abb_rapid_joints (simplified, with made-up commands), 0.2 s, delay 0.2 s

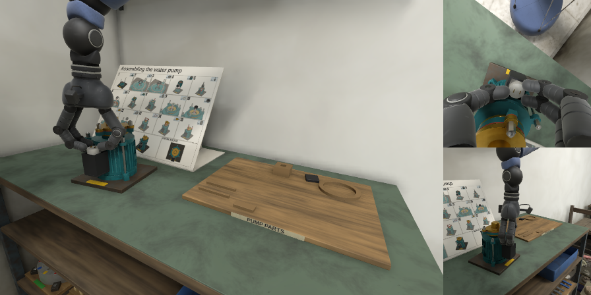R joints 83 29 -110 114 -67 -15 67, 601 -58 110, 0 6 -100, -26 96 6, 20, tips 0 -24 159, 15 18 160, -15 18 160. Torso joints 900. Base. Camera 141 -498 303, 93 20 -30, 22 -97 4
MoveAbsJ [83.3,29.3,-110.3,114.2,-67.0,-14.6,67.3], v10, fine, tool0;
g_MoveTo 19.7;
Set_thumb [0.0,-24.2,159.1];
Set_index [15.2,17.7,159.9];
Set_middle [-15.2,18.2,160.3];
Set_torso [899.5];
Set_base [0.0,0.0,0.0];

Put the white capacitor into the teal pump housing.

MoveAbsJ [82.7,29.3,-110.2,113.8,-66.9,-15.0,66.9], v20, fine, tool0;
g_MoveTo 3.9;
Set_thumb [0.0,-19.0,157.7];
Set_index [15.2,10.9,156.6];
Set_middle [-15.2,14.7,159.3];
